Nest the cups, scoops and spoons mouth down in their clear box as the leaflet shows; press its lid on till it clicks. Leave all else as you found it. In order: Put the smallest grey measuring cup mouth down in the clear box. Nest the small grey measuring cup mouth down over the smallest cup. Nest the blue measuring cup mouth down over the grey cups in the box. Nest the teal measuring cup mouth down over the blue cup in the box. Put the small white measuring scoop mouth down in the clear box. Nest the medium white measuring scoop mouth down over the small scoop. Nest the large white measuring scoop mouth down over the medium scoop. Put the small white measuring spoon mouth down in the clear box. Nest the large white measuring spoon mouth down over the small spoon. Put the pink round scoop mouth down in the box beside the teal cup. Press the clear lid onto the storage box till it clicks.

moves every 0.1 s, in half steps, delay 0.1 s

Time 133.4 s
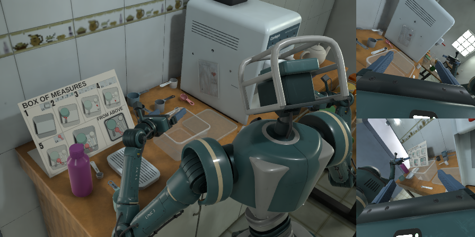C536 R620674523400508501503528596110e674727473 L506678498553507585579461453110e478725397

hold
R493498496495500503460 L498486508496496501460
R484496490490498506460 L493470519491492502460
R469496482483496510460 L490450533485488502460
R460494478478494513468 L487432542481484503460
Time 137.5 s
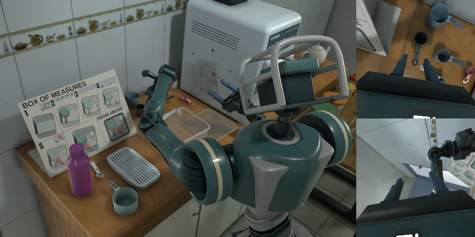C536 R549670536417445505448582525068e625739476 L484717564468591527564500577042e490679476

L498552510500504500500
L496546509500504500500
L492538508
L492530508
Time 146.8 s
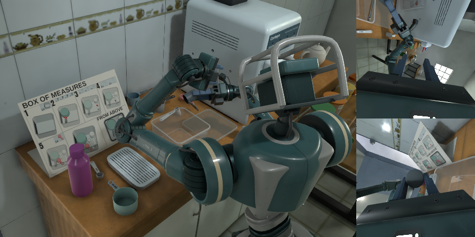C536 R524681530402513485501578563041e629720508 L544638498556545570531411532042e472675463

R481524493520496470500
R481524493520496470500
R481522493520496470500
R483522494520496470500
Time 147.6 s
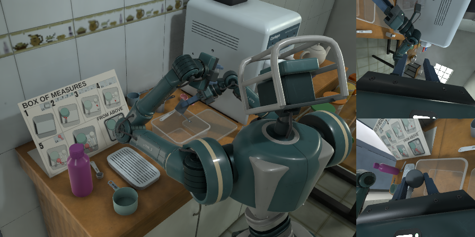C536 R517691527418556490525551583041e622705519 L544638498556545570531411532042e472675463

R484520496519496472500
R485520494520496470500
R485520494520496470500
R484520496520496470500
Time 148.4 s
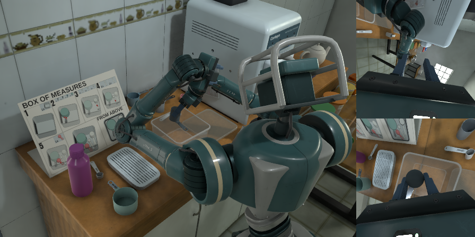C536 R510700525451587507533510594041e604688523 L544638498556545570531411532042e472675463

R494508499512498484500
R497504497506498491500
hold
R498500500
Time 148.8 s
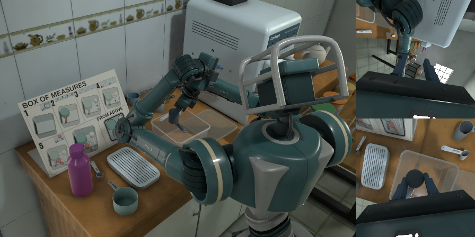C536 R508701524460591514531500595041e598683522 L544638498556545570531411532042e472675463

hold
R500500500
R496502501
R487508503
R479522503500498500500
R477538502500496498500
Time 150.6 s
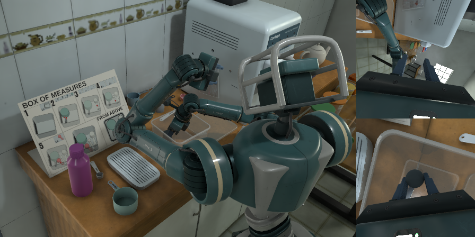C536 R503732525461591513530499596041e599696517 L544638498556545570531411532042e472675463

hold
R500502498498500500510
R500502498498500500506
R500500500
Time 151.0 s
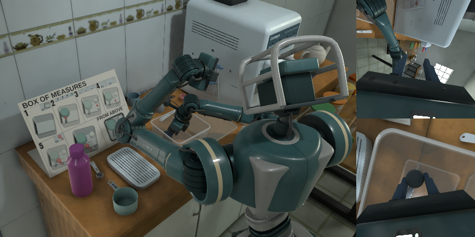C536 R503732525461591512530500596051e599696517 L544638498556545570531411532042e472675463

hold
hold
hold
R500498500
R500494500
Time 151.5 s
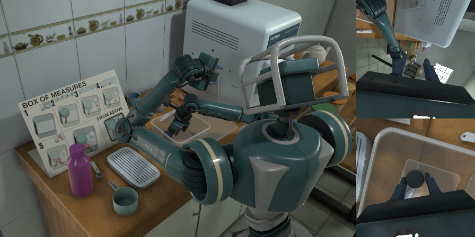C536 R503732525461591512530500596047e599696517 L544638498556545570531411532042e472675463

R500490500
R500480500
R500468500e496492501
R500450500
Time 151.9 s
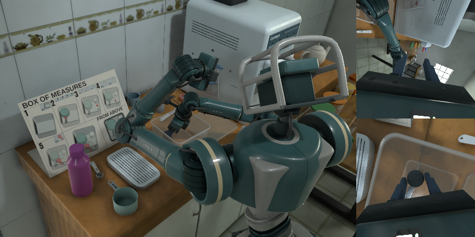C536 R503727525461591512530500596047e598695518 L544638498556545570531411532042e472675463

R498438500
R498430500
R500428500
R500446500
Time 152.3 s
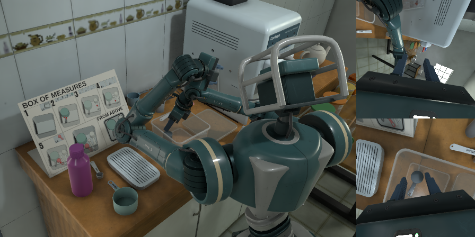C536 R503713525460591512530500596047e596687519 L544638498556545570531411532042e472675463

R500464500
R500484500
hold
hold
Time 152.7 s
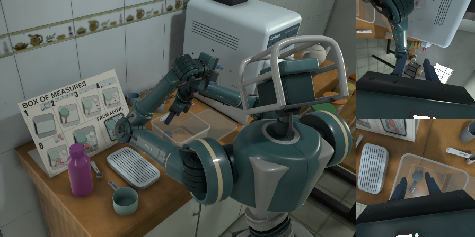C536 R503708525461591512530500596047e595685520 L544638498556545570531411532042e472675463

R500500502 L485504501499504504500
L467512502500508508500
L441522504501512515500
L420530505501516521500e453522439
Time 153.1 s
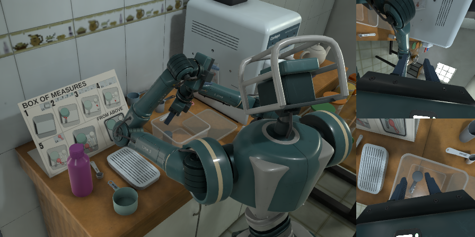C536 R503708525461591512530500596047e595685520 L537640498556549567539413530042e468679459

L406534506502518525500e449520430
L402536507502518527500e460520437
L399538508502518527500e462508431
R500500498 L397538507503520528500e464500429
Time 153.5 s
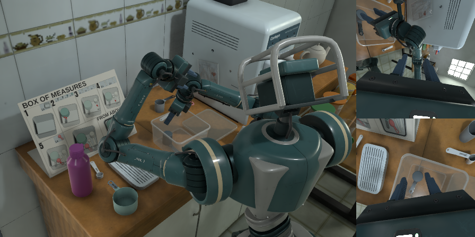C536 R503708525461591512530500596047e595685520 L519647500555558560557421524042e461682448

R506496485 L403536507502518527500e468492437
R513490472 L414532506502516525500e477488451
R523482450 L435522504501512519500e481488458
R530474429 L458516504501508513500e487486470
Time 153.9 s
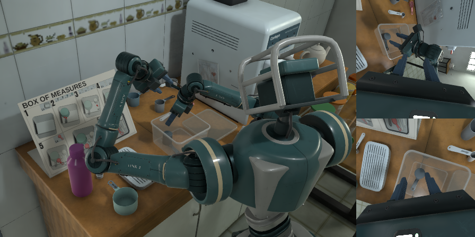C536 R506706519460591512530500596047e596685520 L497655501551567554574434513042e453680432

R535468416 L479508501e492490482
R537466410e500492502
R536468414e501462511
R532472421e499450512
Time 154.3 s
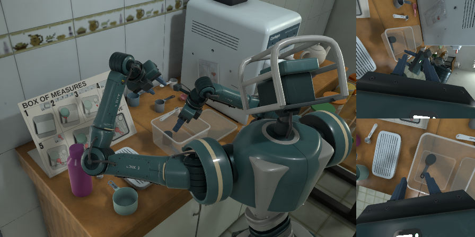C536 R514699500460591513530500595047e597682522 L495656502550569553576436512042e452679430

R525478440e500454510
R516486461e499464506
R508494483e503478505
L500500500
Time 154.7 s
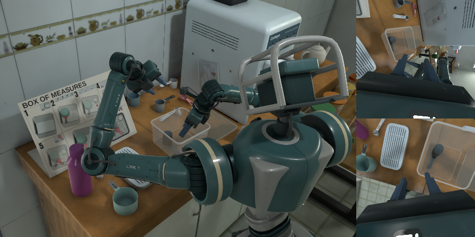C536 R518695491460591512530500596047e597674523 L495656502550569553576436512042e452679430

R500500500
hold
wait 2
B500498496
B503494482
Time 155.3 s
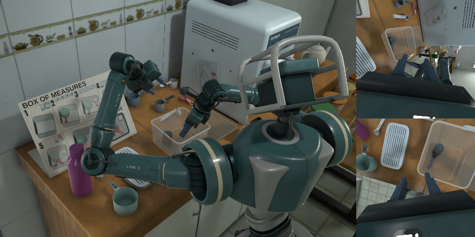C536 R518695491461591512530500595047e598674523 L495656502550569553576436512042e452679430

B506489464
B508485449
B509482442
B509482442
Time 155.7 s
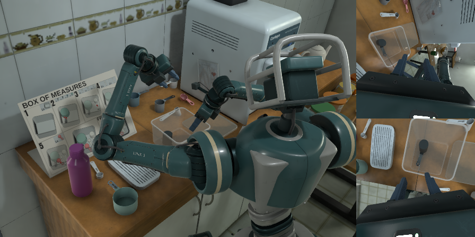C536 R531696502462591517541500591047e610674525 L509656516556569547577436503042e457679446

B507485451
B505489465
B503495483
B502497489
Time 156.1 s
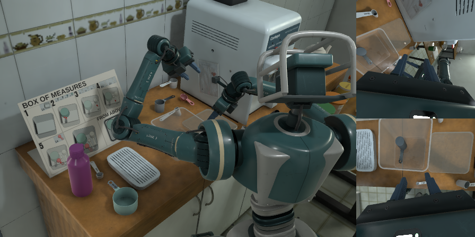C536 R547695514465591522553500585047e632674525 L528656530561569539577436493042e468679472

B505495478
B509491460
B512487446
B514485441
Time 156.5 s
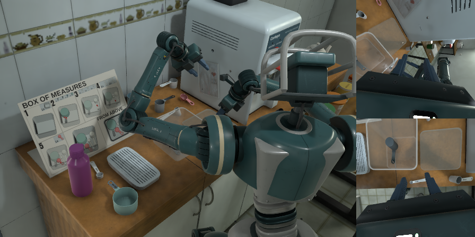C536 R557695520467591525560500580047e640674525 L538656538565569533575436486042e473679482

B513485444
B511488454
R499500498 B507492469
B503497486
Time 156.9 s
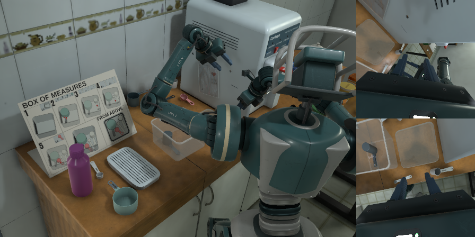C536 R578696531471591530572500569047e663674521 L563656552569569522572436474042e491679510

hold
hold
hold
hold
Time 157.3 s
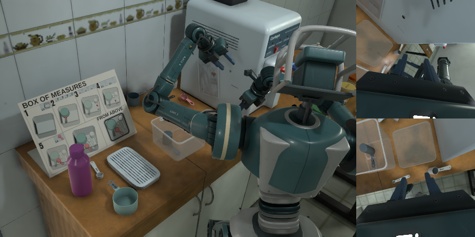C536 R578696531471591530572500569047e663674521 L563656552569569522572436473042e491679510

R500500500 L488508505501502502530
L473520510505504505500
L452536519508508510500
L436548525509512515500
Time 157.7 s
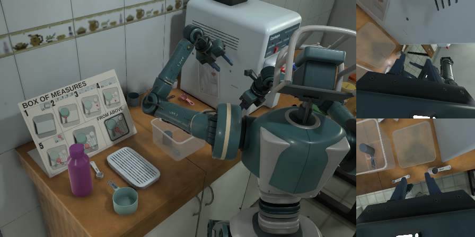C536 R578696531471591530572500569047e663674521 L558661554567571522574440469061e489680507

L426556531510514517500
L421560534512516519500e468498461
L418562533512516519500e468492461
L418562533512514519500
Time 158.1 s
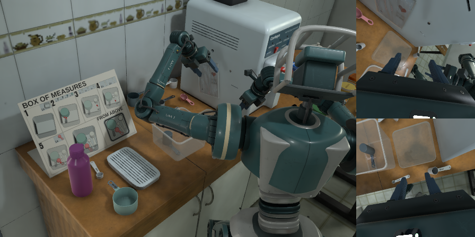C536 R578695531471591530572500569047e663674521 L543672561561577521576451457072e484681502

L417564535512514519500
L417562535512516519500
L418560533514516520500
L418560533514514520500
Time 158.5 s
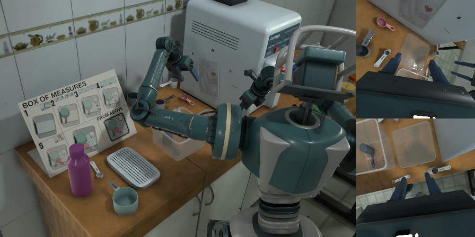C536 R578696531471591530572500569047e663674521 L525685568552583521576466444072e481681496

L417562535512514519500
L417562535512516519500
L418560533512516519500
L420560534512514519500
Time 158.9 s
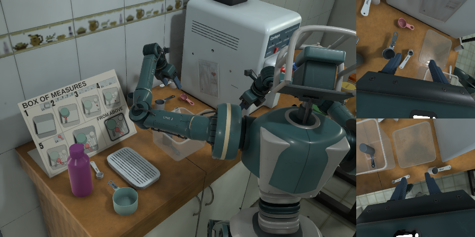C536 R578696531471591530572500569047e663674521 L504701577542588523572484432072e480682495

L423556535512514517500
L431550530512512517500
L447538524509510515500
L468524515506506510500
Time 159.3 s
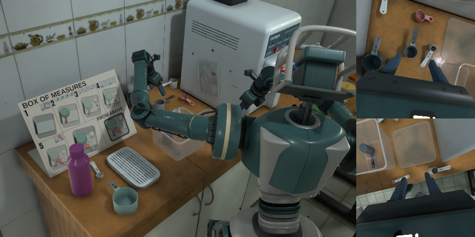C536 R578696531472591530572500569047e663674521 L490711583534590526566497425072e481683496

L485510509
hold
hold
hold
L504510501
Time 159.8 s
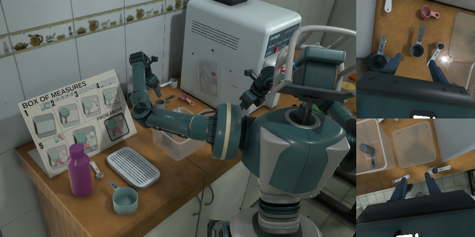C536 R578696531472591530572500569047e663674521 L488713584532591527565500424072e482683497

L507524504
L511540505
L515550508
L517554508500498500500
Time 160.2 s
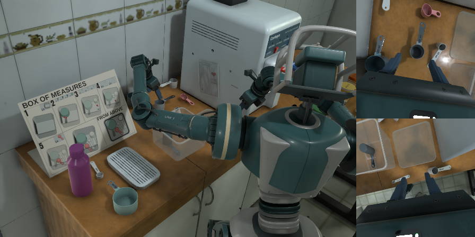C536 R578696531472591530572500569047e663674521 L489718585532591527565500424072e482684497

L514550510
L514542510
L512532509
L507522506
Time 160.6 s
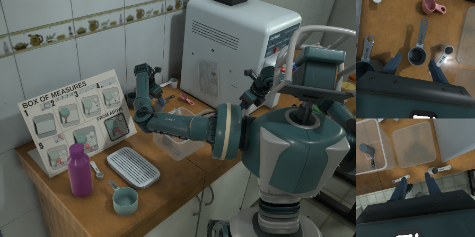C536 R578696531472591530572500569047e663674521 L493730587532591527566500424072e484689498

L503514505
L503508503
hold
hold
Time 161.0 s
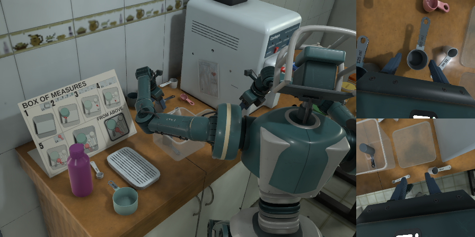C536 R578696531472591530572500569047e663674521 L494733588532591528566500425072e485690498

L500498500500500500469
hold
hold
hold
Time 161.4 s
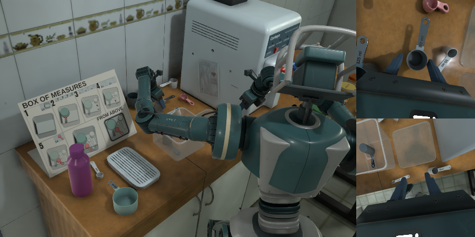C536 R578696531472591530572500569047e663674521 L494732588532591528566500425059e485690498

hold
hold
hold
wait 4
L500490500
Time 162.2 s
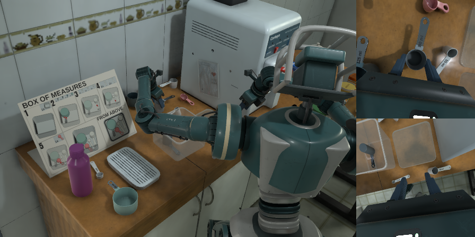C536 R578696531472591530572500569047e663674521 L494732588532591528566500425049e485690498

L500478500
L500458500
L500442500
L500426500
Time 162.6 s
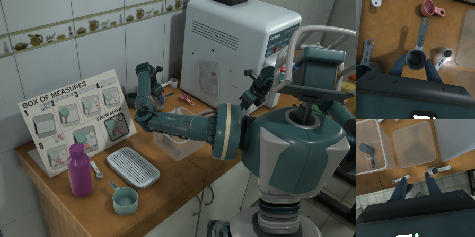C536 R578696531472591530572500569047e663674521 L494724588532591528566500425050e484687499

L500414498
L500406498
L500404500
L502400500
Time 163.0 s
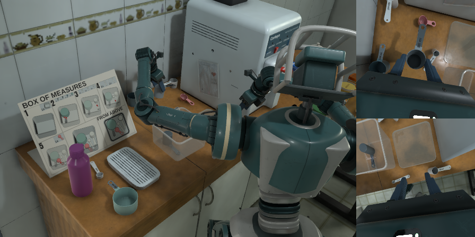C536 R578696531472591530572500569047e663674521 L493704588531591528566500425049e484679502

L502402500
L502402500500500498500
L502402500
L500408500
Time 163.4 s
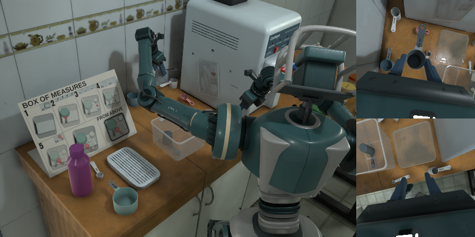C536 R578696531472591530572500569047e663674521 L494682588532591528566500425049e488669508

L500414500
L500438500
L500460500
L500482500
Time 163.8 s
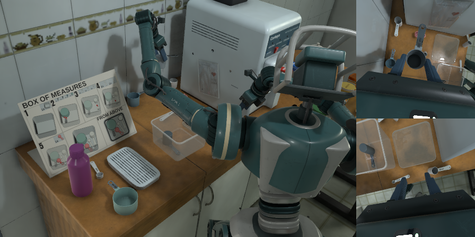C536 R578696531472591530572500569047e663674521 L494667588532591528566500425049e492659512

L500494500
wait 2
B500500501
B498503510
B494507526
